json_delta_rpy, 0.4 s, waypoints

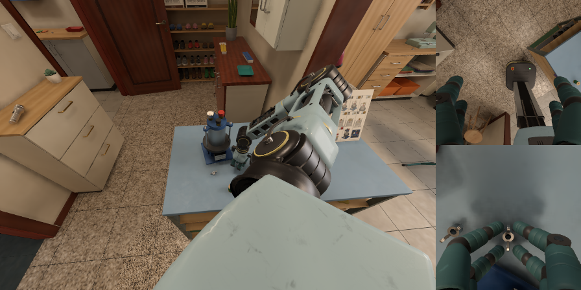R 235 -486 23, 0 0 -100, 4 100 0, 11, tips 19 -13 131, 19 14 131, -19 14 131, -19 -13 131. L 440 181 560, 0 0 -100, 0 -100 0, 112, tips 19 66 131, 19 -66 131, -19 -66 131, -19 66 131. Base. Head -57 50. Camera 95 -66 696, 35 -54 -77, -83 -55 0

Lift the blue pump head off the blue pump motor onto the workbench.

{"right": {"position": {"x": 0.0, "y": 0.0, "z": 72.9}, "rotation": {"roll": -0.1, "pitch": 0.1, "yaw": -17.6}, "grip": 0.36, "thumb": {"thumb_x": 0.0, "thumb_y": -19.1, "thumb_z": 0.0}, "index": {"index_x": 0.0, "index_y": 18.2, "index_z": 0.3}, "middle": {"middle_x": 0.0, "middle_y": 18.1, "middle_z": 0.0}, "ring": {"ring_x": 0.0, "ring_y": -18.1, "ring_z": 0.0}}, "left": {"position": {"x": 0.0, "y": 0.1, "z": 0.0}}, "base": {"forward": -0.1, "left": 0.0, "turn_left": 0.0}}
